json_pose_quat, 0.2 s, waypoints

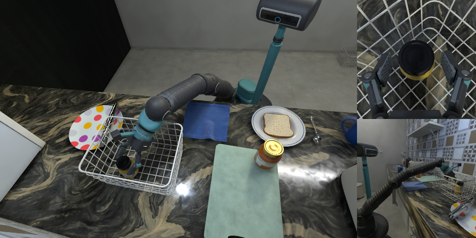R 809 259 80, 75 6 -66, 8 -100 0, 75. Camera 735 598 636, -26 -55 -79, -83 54 -10
{"arm": {"position": [0.809, 0.259, 0.080], "rotation": [0.017, -0.909, -0.038, -0.415], "gripper": 0.075}}

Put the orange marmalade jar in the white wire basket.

{"arm": {"position": [0.782, 0.257, 0.121], "rotation": [0.017, -0.907, -0.038, -0.419]}}
